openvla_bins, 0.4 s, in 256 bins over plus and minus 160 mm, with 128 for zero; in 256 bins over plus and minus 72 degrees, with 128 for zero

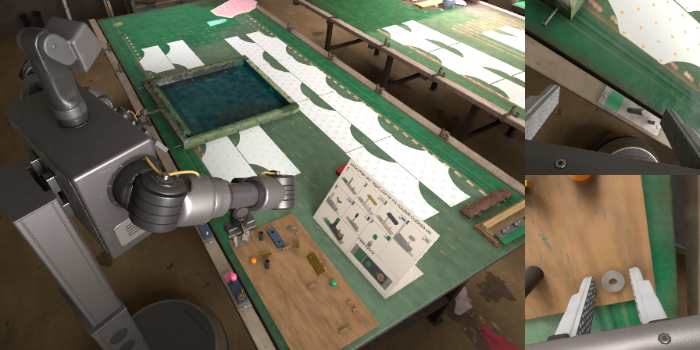R -84 255 1427, 0 71 70, -87 34 -35, 37. L -457 -129 1595, 48 44 76, 71 32 -63, 110. Base. Camera 1960, -1 -71 -70

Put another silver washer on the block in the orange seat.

128 128 128 128 128 128 0 128 128 128 128 128 128 255 128 128 128
